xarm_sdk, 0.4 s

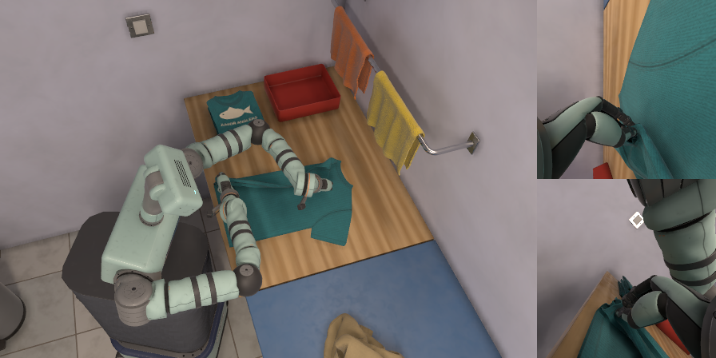R 214 313 838, -26 51 -82, -30 77 57, 0, tips 15 37 103, 18 49 105, 8 48 105. L 565 361 842, -27 54 -80, -95 -30 12, 0, tips 16 -40 102, 19 -49 106, 4 -40 103. Base. Camera 562 -625 2265, -10 57 -82, 98 18 0
right.set_servo_cartesian([213.6, 313.1, 837.9, 145.0, -3.0, -156.8])
right.set_gripper_position(0)
right.move_thumb(14.9, 37.4, 102.7)
right.move_index(17.9, 49.4, 105.3)
right.move_middle(7.9, 48.4, 105.1)
left.set_servo_cartesian([564.7, 360.5, 842.1, 171.1, 36.1, -77.9])
left.set_gripper_position(0)
left.move_thumb(15.9, -39.9, 102.5)
left.move_index(18.6, -49.5, 106.1)
left.move_middle(3.7, -40.4, 102.8)
base.move(0.0, 0.0, 0.0)

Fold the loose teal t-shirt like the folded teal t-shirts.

right.set_servo_cartesian([214.5, 313.0, 838.2, 145.1, -3.0, -156.8])
right.set_gripper_position(3)
right.move_thumb(19.2, 71.0, 79.4)
right.move_index(16.2, 22.1, 89.8)
right.move_middle(4.5, 34.4, 97.8)
left.set_servo_cartesian([566.6, 356.2, 836.4, 171.0, 37.0, -78.0])
left.move_thumb(19.4, -73.2, 78.3)
left.move_index(15.1, -18.9, 88.8)
left.move_middle(4.2, -32.7, 98.0)
